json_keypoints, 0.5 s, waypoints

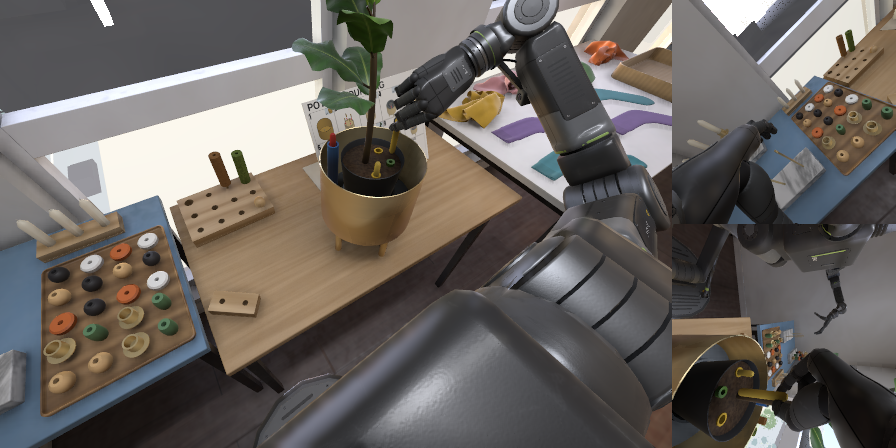R 366 -410 380, 62 27 -74, -38 92 1, 0, tips 15 36 124, 17 56 125, 6 45 63, -10 43 56, -22 42 51. L 371 402 340, 0 0 -100, -97 26 0, 96, tips 14 31 112, 21 -124 112, 4 -125 113, -13 -125 110, -29 -121 89. Base. Head -36 52. Camera 62 -45 678, 48 -36 -80, -59 -81 1
{"right": {"points": [291.2, -442.3, 468.4, 369.5, -419.5, 379.8, 361.9, -401.0, 380.1], "thumb": [15.5, 36.3, 123.9], "index": [17.2, 55.9, 125.1], "middle": [6.5, 44.9, 62.9], "ring": [-10.0, 42.7, 56.3], "little": [-22.1, 41.9, 51.3]}, "left": {"points": [370.9, 402.1, 459.7, 314.6, 416.7, 339.8, 426.7, 387.0, 339.7], "thumb": [14.5, 30.8, 112.4], "index": [21.3, -124.0, 112.0], "middle": [4.4, -124.6, 113.3], "ring": [-12.7, -125.1, 109.9], "little": [-29.3, -120.6, 88.7]}, "base": [0.0, 0.0, 0.000], "head": [-0.629, 0.904]}

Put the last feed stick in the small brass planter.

{"right": {"points": [339.9, -458.0, 444.6, 420.0, -439.8, 356.5, 413.3, -420.9, 356.6], "thumb": [17.2, 49.1, 119.8], "index": [18.3, 43.7, 121.0], "middle": [6.4, 45.1, 63.6], "ring": [-9.8, 42.5, 57.5], "little": [-21.8, 41.9, 51.4]}, "left": {"points": [371.1, 401.7, 459.6, 314.6, 417.2, 339.9, 426.6, 386.7, 339.3], "thumb": [14.5, 30.9, 112.4], "index": [21.2, -124.3, 111.2], "little": [-29.2, -121.0, 88.4]}, "base": [0.2, 0.5, -0.001], "head": [-0.614, 0.902]}
